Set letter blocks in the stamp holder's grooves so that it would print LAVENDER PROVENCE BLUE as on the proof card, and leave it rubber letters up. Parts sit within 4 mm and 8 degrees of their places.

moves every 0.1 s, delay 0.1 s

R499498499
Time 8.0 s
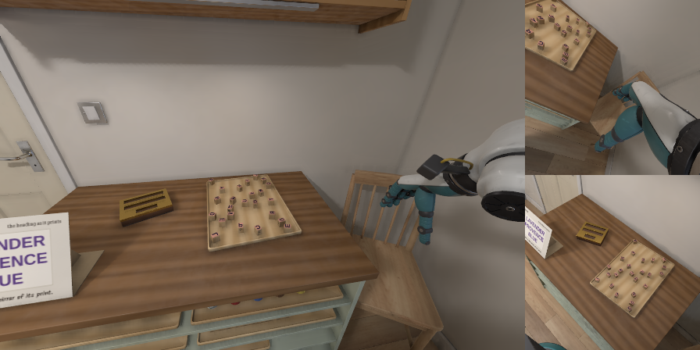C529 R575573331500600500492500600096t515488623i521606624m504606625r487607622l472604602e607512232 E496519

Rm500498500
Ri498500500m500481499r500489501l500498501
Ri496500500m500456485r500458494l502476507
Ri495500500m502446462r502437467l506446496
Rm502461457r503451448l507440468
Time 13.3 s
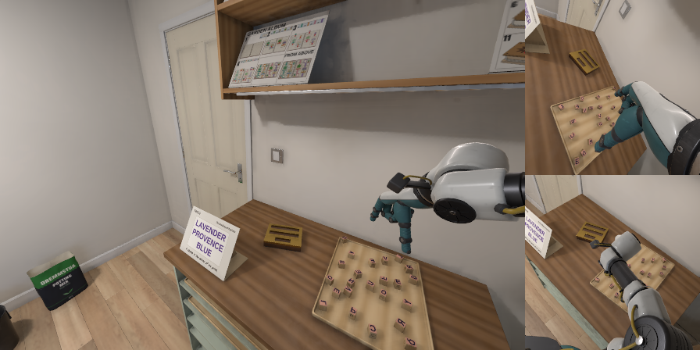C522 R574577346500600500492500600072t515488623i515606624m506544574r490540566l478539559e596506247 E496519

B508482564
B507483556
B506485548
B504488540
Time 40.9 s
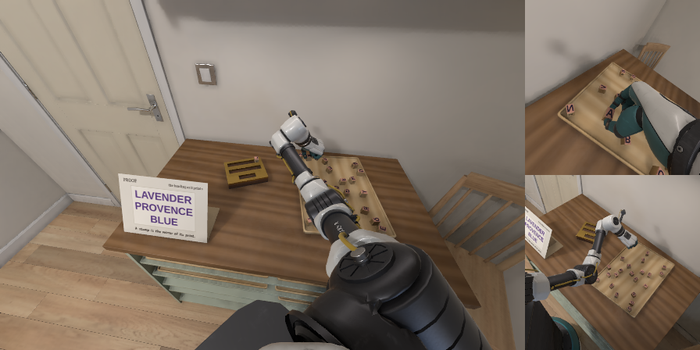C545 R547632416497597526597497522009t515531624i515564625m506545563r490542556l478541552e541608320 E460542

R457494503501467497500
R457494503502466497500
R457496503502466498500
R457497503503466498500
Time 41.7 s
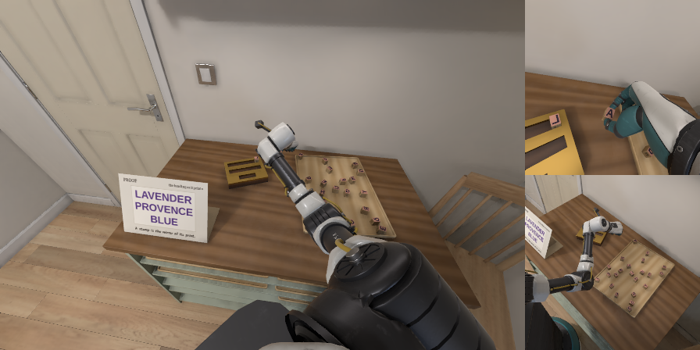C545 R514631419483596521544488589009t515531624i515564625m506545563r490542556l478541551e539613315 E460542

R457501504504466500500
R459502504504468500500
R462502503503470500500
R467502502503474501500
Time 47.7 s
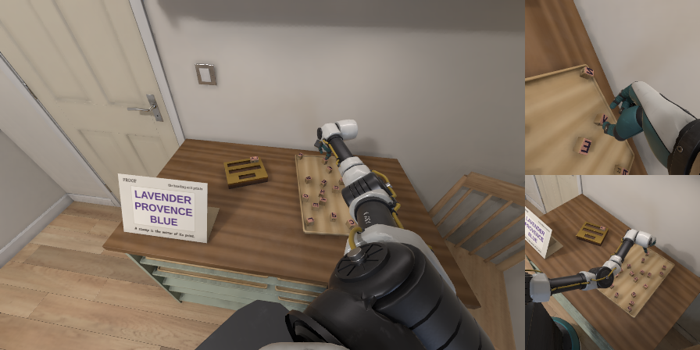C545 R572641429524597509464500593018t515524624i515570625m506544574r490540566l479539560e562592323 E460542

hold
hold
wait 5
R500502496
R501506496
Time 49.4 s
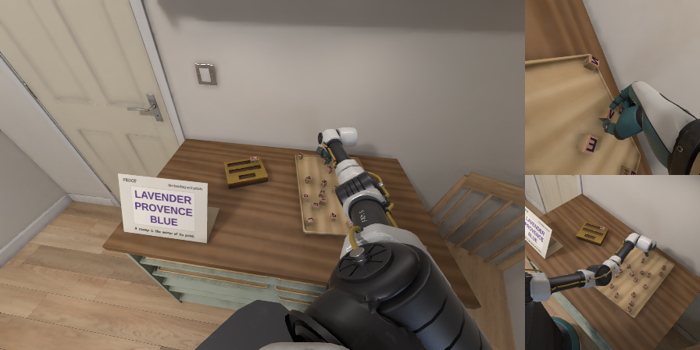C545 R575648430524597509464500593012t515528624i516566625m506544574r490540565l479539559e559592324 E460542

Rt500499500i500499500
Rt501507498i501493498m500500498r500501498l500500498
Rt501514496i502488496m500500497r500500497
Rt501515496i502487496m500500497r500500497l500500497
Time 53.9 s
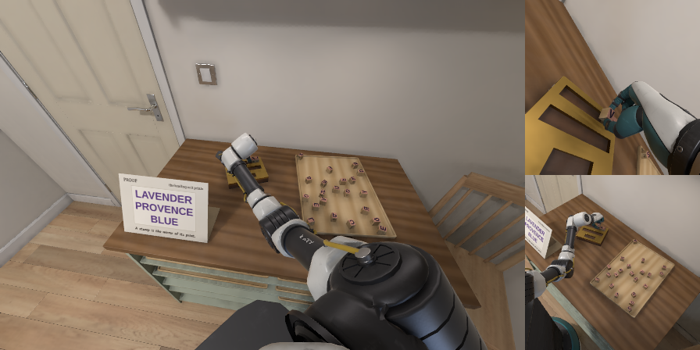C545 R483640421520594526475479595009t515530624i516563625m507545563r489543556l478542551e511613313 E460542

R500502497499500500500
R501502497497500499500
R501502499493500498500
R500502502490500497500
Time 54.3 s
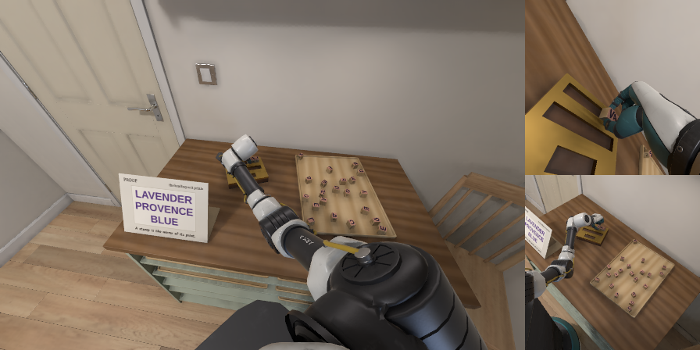C545 R483642421520595524475481595009t515530624i516564625m507545563r489543556l478542551e511613313 E460542

R500502503488500497500
R500502503489500497500
R501500502492500498500
hold
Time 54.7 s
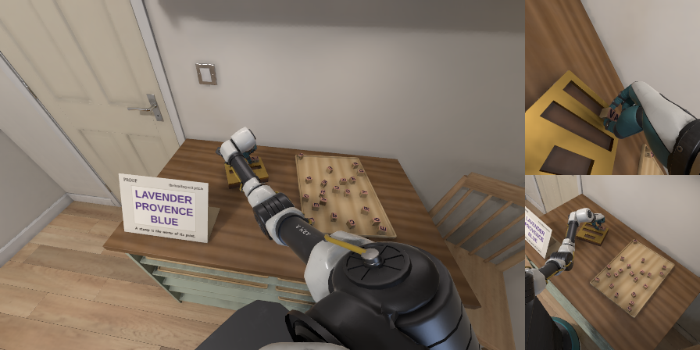C545 R483644422524597510475497597009t515530624i516564625m507545563r489543556l478542551e506606319 E460542

R500497499
hold
Rt503515496
Rt502507498i501492498
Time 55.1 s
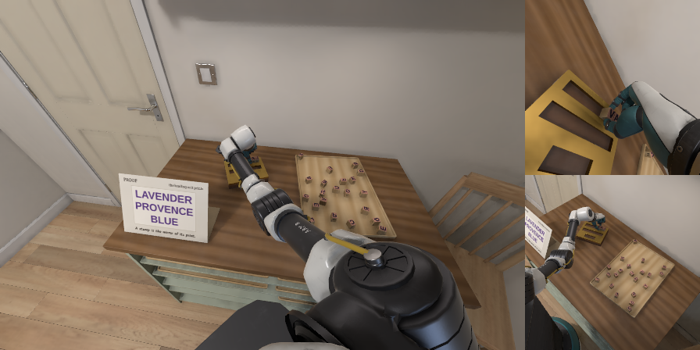C545 R483644422525597508474498597009t515530624i516564625m507545563r489543556l478542551e505604320 E460542

Rt499500500i500499500
Rt499498500i500502500
Rt499498500i500503500
hold
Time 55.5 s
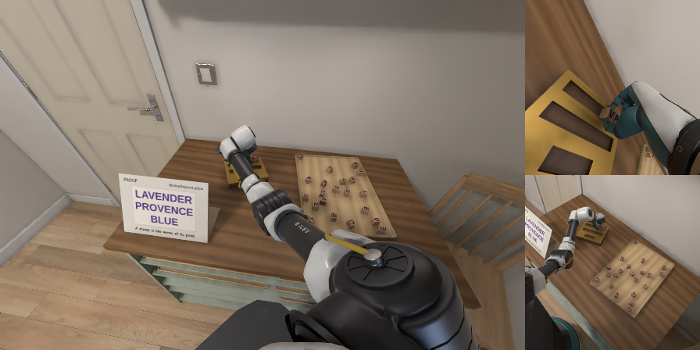C545 R483644422525597508474498597012t515528624i516566625m507545563r489543556l478542551e505604320 E460542

hold
Rt500499500m500499504r500498503l500500502
R500497498t500498500i499501500m500500506r500498506l501498505
R500494498m500500506r501498506l500499503
R500488498i499501500m500500506r500500502l501498505
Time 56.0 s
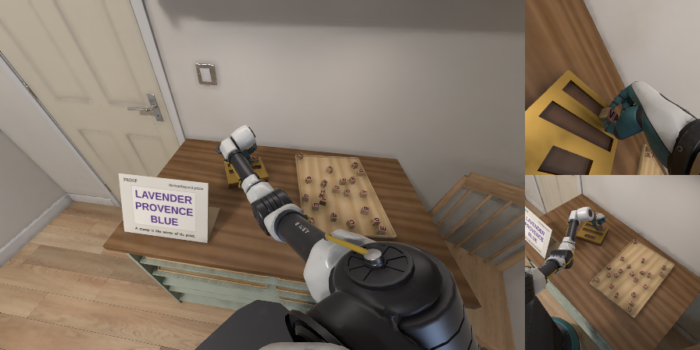C545 R483644422524597508474498597014t515527624i516567625m507544567r490541559l478541554e505604320 E460542

R502481498m500499504r500500502
R503474498500501500500m500499504r500500502
R510474495500504500500t500498501i500501500l500500502
R520477492500508500500r500500502
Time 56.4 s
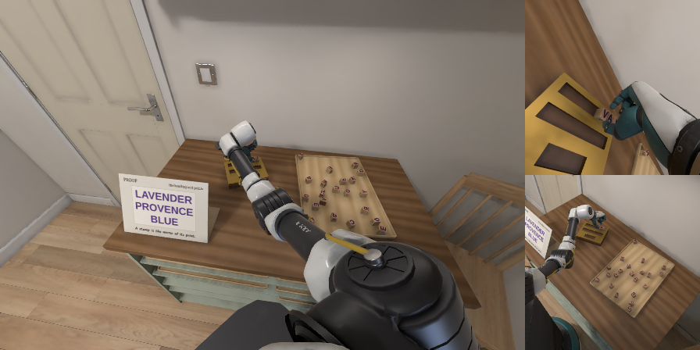C545 R484638422525597508475498597015t515526624i515569625m507543573r490540563l479539558e506603320 E460542

R533486487500513499500r500500502
R543492484500517499500r500500502
R550498481500520500500
R555499480499521500500
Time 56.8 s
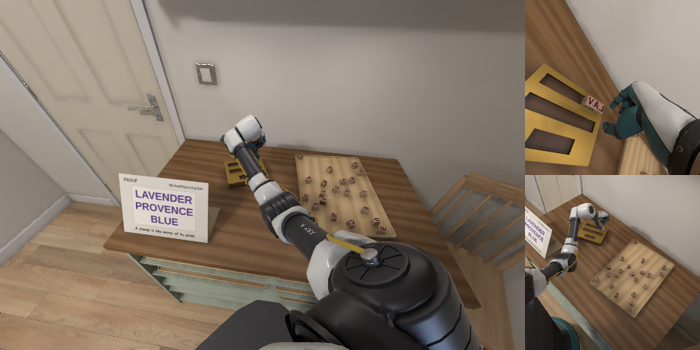C545 R497632417526596504493498600018t515524625i515570625m507543574r490540566l478539560e516609319 E460542

R556500480499522500500
R558501480499522500500
R558502479500523500500
R558504479499523500500
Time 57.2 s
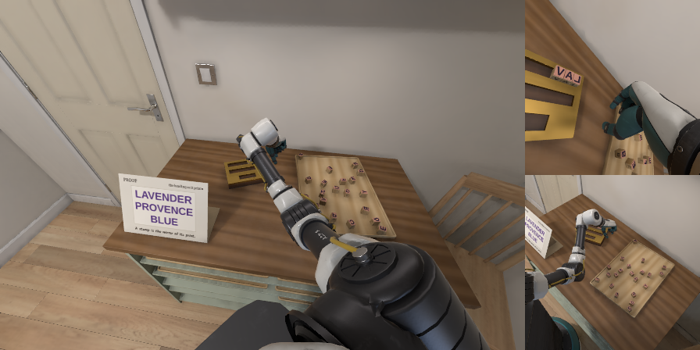C545 R516633411525597497518499598018t515524625i515570625m507543574r490540566l478539560e527612317 E460542

R557505479499522500500
R557506480499522500500
R557507479499522500500
R555508480499521500500
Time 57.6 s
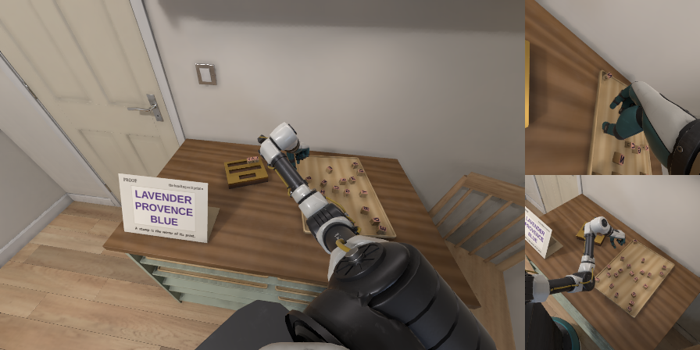C545 R540636402522597488549499587018t515524625i515570625m507543574r490540566l478539560e549612314 E460542

R551508481499520500500
R544506484500517500500
R534505487500513500500
R524503490500509500500
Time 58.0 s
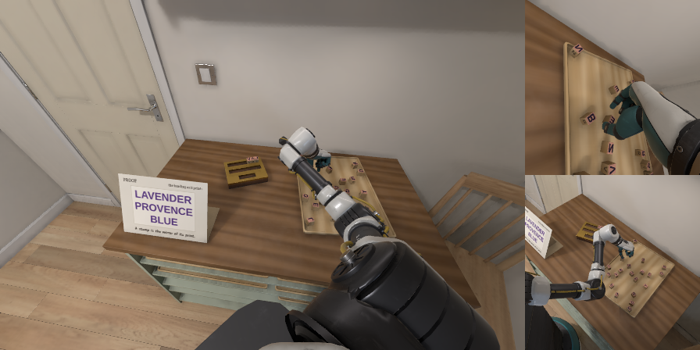C545 R557639396519597483567500574018t515524625i515570625m507543574r490540566l478539560e561608312 E460542

R513501494500506500500
R506499497
hold
hold
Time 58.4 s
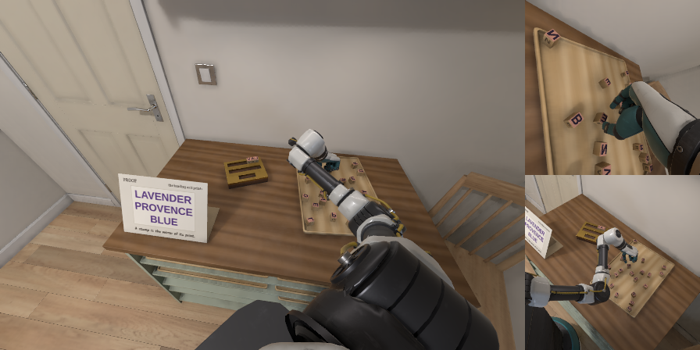C545 R564641394517597481574500567018t515524625i515570625m507543574r490540566l478539560e567605311 E460542

hold
R500503497
R500507494
R501511494
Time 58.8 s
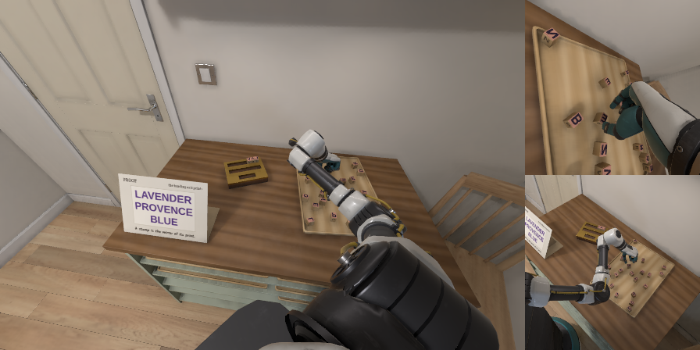C545 R564642393517597481574500567018t515524625i515570625m507543574r490540566l478539560e568605311 E460542

R501511495500499500500
R502511496
R501510497t500506500i500495500
R501506498
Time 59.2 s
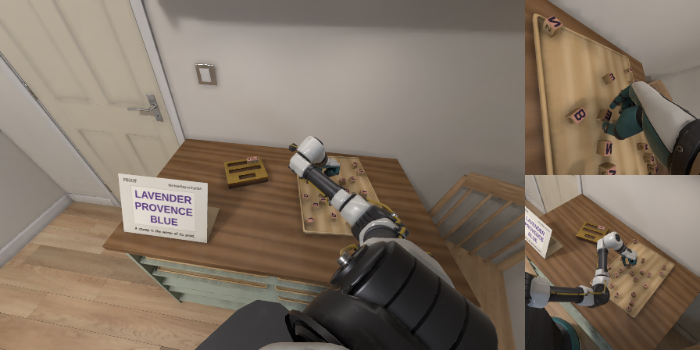C545 R565647392517597481573500568018t515524625i515569625m507543574r490540566l478539560e569606309 E460542

R500503498t500506500i500495500
R500500498t500505500i500495500
Rt500504499i500496499
Rt501510497i502490497m500500498r500500498l501500498
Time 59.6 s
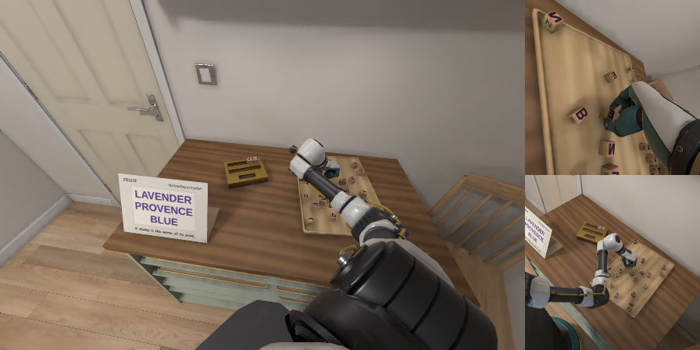C545 R565648391517597481573500568010t515529625i515565626m507543574r490540566l478539560e569607308 E460542

Rt502516494i503484494m500500497r500500497
Rt502517494m500500497r500500497l501500497
Rt501518495i502483495m500500497r500500497
Rm500500497r500500497l501500497
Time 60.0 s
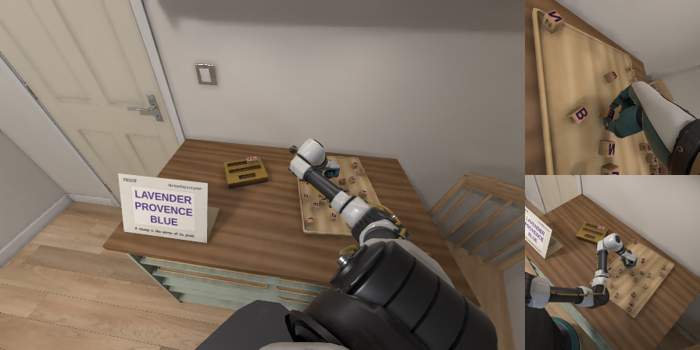C545 R565648391517597481573500568008t515530624i516564625m507543571r490540563l479539557e569607308 E460542

R499494499m500500497r500500497
R499486499m500500497r500500497l500500498
R498475500t502517494i503483494m500500497r500501497l500500498
R497467500500499499500
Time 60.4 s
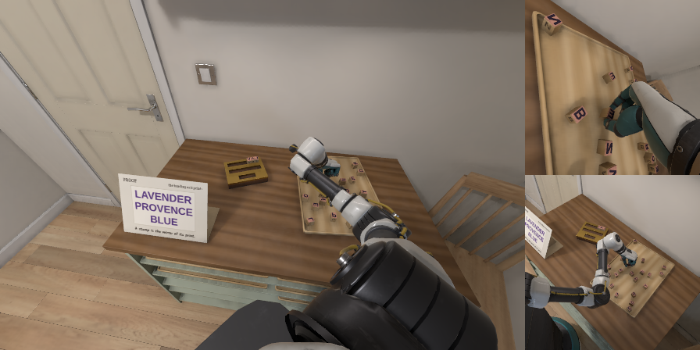C545 R565646391517597481573500568008t515531625i515564625m507543567r490540559l479539554e569606308 E460542

R489466502500496499500m500500497r500501498l500501498
R478470505501492499500
R464479510502488499500
R452486514503484498500m500501499r499501499l500501499
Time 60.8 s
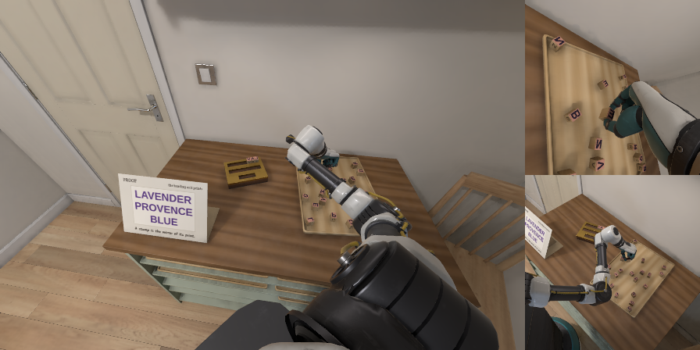C545 R560634393519597483569499573008t515530624i515563625m507544564r491541557l479540552e569603311 E460542

R443492516503481498500
R439494517503479498500
R438495517504478498500r500502499l500501500
R438496517504478498500
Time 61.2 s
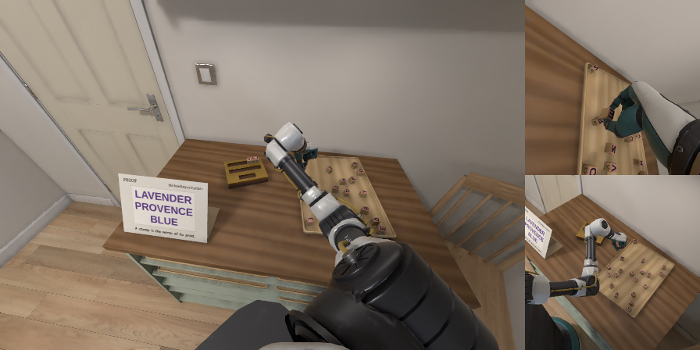C545 R536631401526596494545494589009t515530624i515563625m507544563r490542556l478541551e545614313 E460542

R438497517505478499500
R439498517505478499500
R439499517505477500500
R439501517505477500500
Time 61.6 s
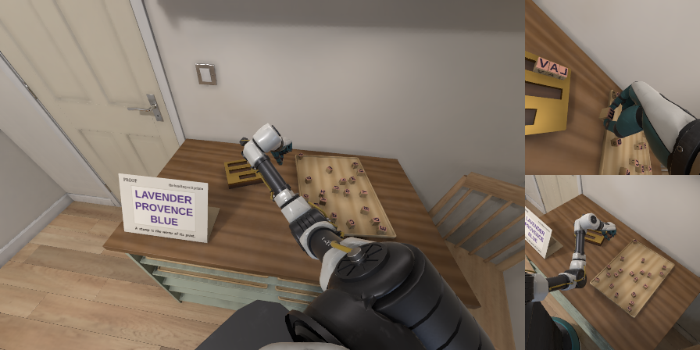C545 R512631409527596507517488598009t515530624i515563625m507544563r490543556l478542551e527616313 E460542

R440502517505478500500
R440503517504478501500
R446503516504480501500
R454503513504483502500
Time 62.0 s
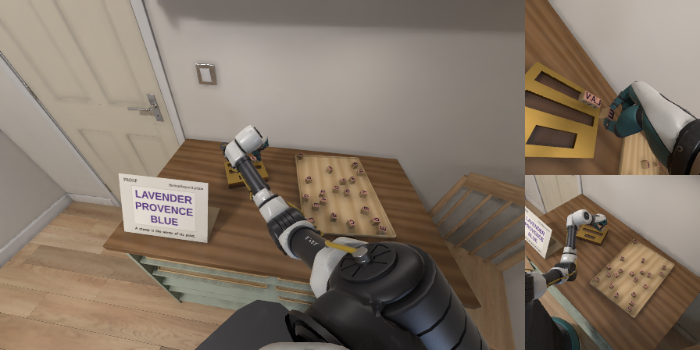C545 R492632415524595518492484598009t515530624i515563625m507544563r490543556l478542551e516615313 E460542

R464503510503487501500
R475502507502490501500
R485500504502494501500
hold
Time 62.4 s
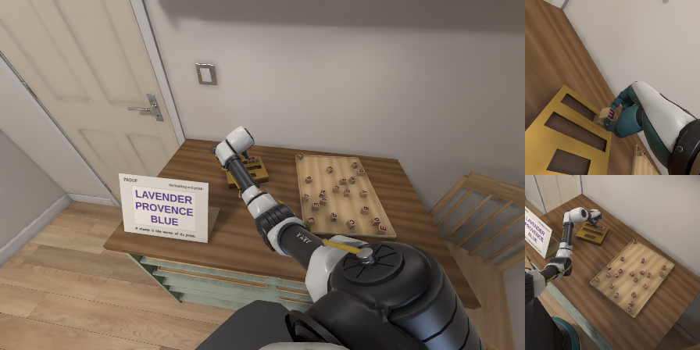C545 R479634420520595524475481595009t515530624i515563625m507544563r490543556l478542551e508612314 E460542

hold
hold
R502507499500500501500
R502515500501500502500
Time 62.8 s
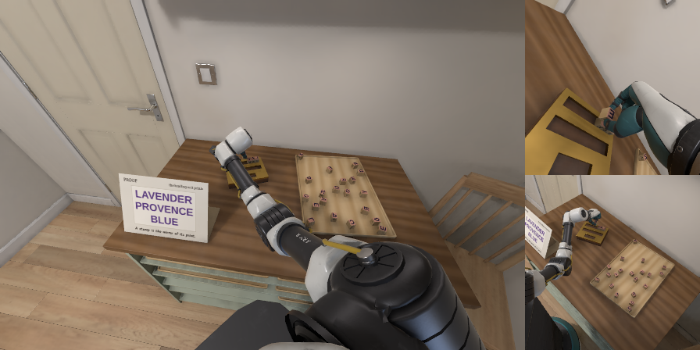C545 R478634420518595526475479594009t515530624i515563625m507544563r490543556l478542551e507612314 E460542

R503519499
R502513499
R501508498
R500505498
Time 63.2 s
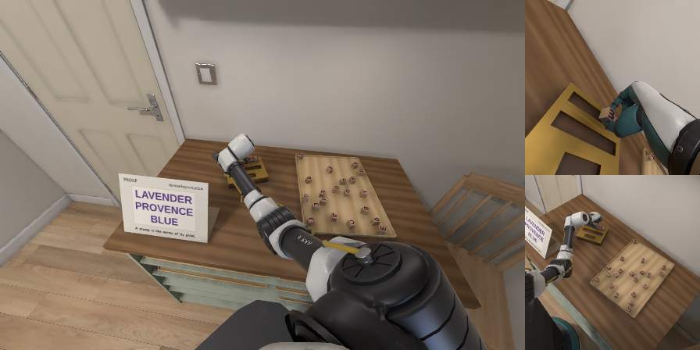C545 R479640420517595526475478594009t515530624i515563625m507544563r490543556l478542551e509613313 E460542

R500503497499500500500
R500502497497500499500
R500501499493500498500
R500501502490500497500
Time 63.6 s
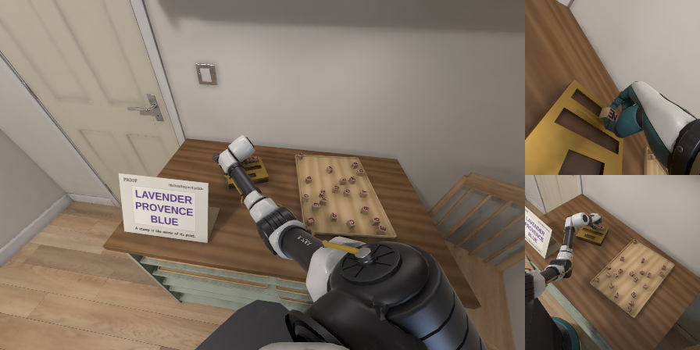C545 R479642420518595524475481595009t515531624i515564625m507544563r490543556l478542551e509613313 E460542

R501502503488500496500
R501502504489500496500
R500500502493500498500
R500498500497500499500
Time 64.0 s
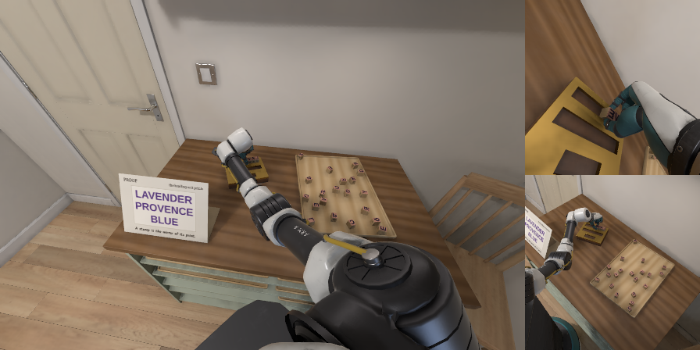C545 R479644421522597510474496597009t515531624i515564625m507544563r490543556l478542551e505606318 E460542

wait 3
Rt501509498i501491498
Rt500501500i500499500
Rt500498500i500502500
Rt500496500i500504500
hold
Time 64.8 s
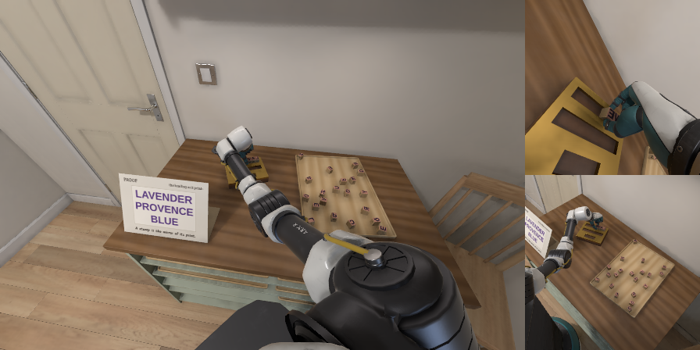C545 R479644421523597509474498597011t515529624i515565626m507544563r490543556l478542551e504604319 E460542

Rm500500501
Rt500499500m500499505r500499502l500500503
Rt500499500m499500506r500498506l501498505
R500495498m499500506r500498504l501498506
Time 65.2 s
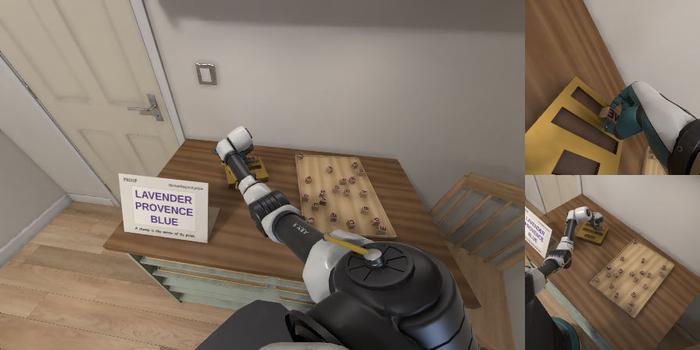C545 R479644421523597508474498597015t515526624i515568626m507544565r490543556l478542552e504604319 E460542

R500488498m500500502r500498506
R501481499500501500500m500500502r500499505
R503474500500502501500m500500502l500500502
R510473501499504503500t500498500i499501500r500500502
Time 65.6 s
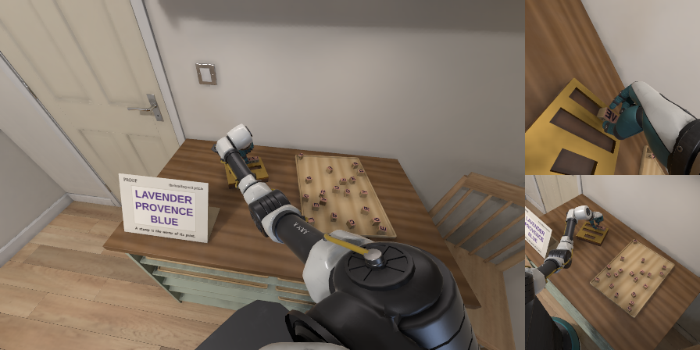C545 R480641421523597508475498597016t515525624i515569626m506544570r490540564l479540558e504604319 E460542

R521477503499508505500m500500502
R534485506498513507500t500499500i500501500m500500502l500499501
R545492509498517510500m500500502
R554497511499520512500
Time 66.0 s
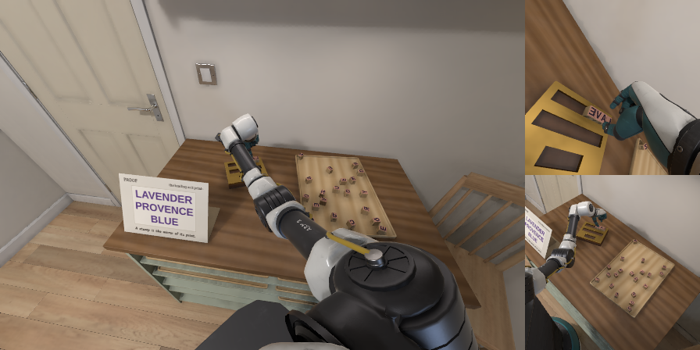C545 R486633423518598505484498599018t515524624i515570626m506543573r490540566l478540559e508602322 E460542

R557499511500522513500
R559501511501523514500l501500500
R559502511502523514500
R560505510503523514500
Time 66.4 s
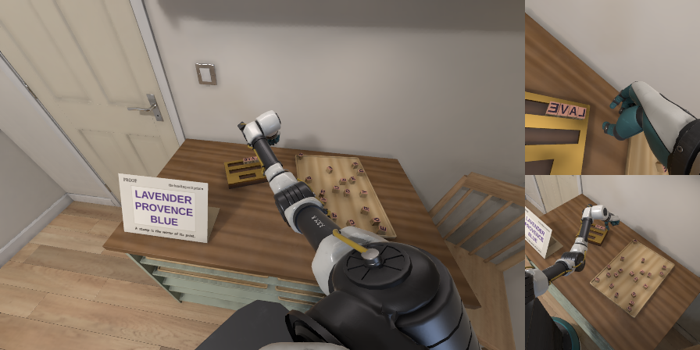C545 R507633427501600502513498599018t515524624i515570626m506543574r490540566l478539560e522602325 E460542

R559506510503523513500
R559508509504523513500
R557509509506522512500
R552509508506520511500
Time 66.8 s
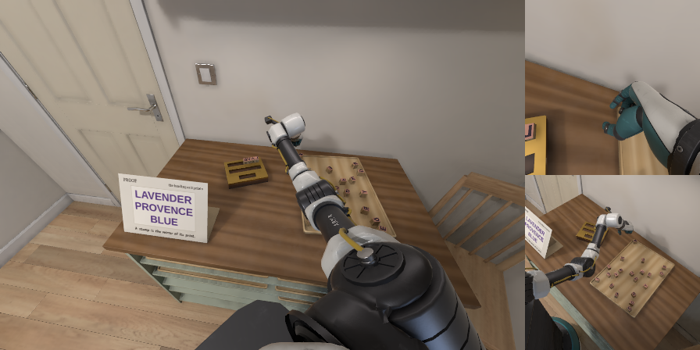C545 R529636432485599508542500591018t515524624i515570626m506543574r490540566l479539560e536601326 E460542

R545508507506518509500
R534506505505514507500
R523505502504510504500
R514501500503506502500
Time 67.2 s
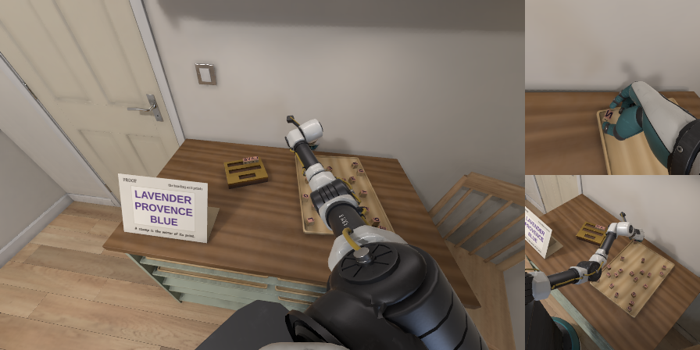C545 R546640436475595519563500578018t515524624i515570626m506543574r490540566l479539560e544599325 E460542

hold
hold
hold
hold
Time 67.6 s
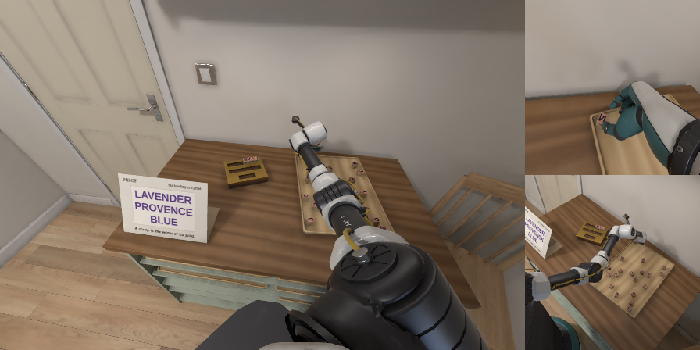C545 R549641437475594523567500574018t515524624i515570626m506543574r490540566l479539560e546600325 E460542

hold
R498502498
R497506498
R496510499
R496510500
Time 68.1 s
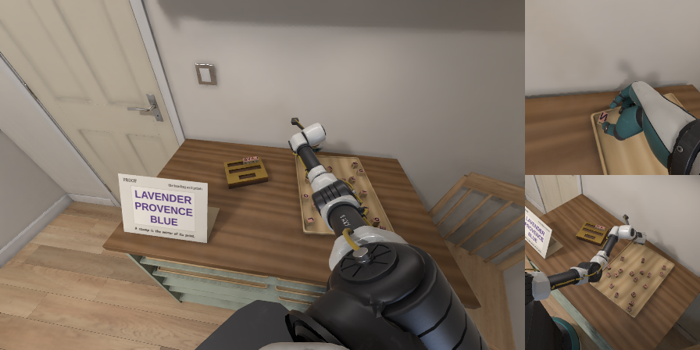C545 R549643437475594523567500574018t515524624i515570626m506543574r490540566l479539560e545600325 E460542

R496510501500500500500
R496509500t500505500i500494500
R497506499
R498503498t500505500i500494500
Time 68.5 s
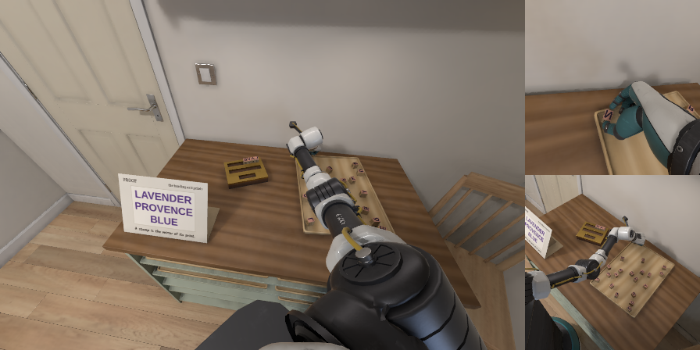C545 R547648438475594523567500574014t515526624i515567626m506543574r490540566l479539560e541599326 E460542

Rt500504500i500495500
R500498498t500503499i500495499
Rt501509498i501489497m500500498r500500498l500500498
Rt502515495i503484494m500500497r500500497l500500497
Rt502517495i503484494m500500497r500500497l501500497
